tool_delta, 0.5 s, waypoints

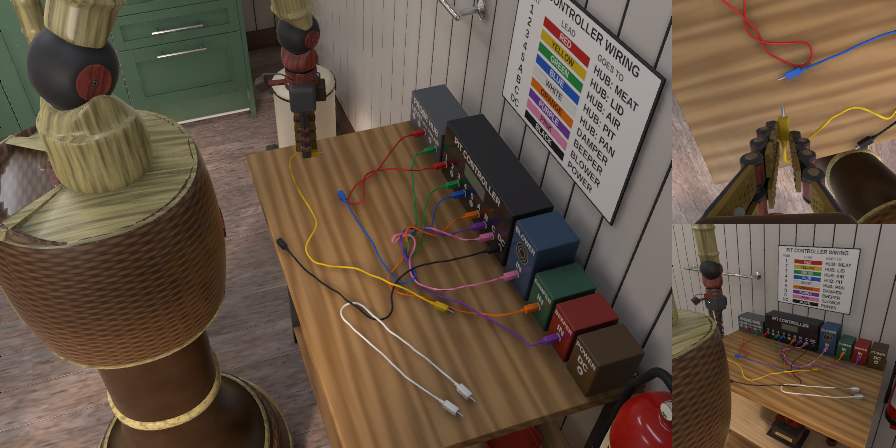R -89 948 1175, 0 100 0, 6 0 -100, 12. Base. Camera 1088, -2 71 70, 100 3 0

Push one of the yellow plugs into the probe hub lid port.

R560400516500500485488 B500500500
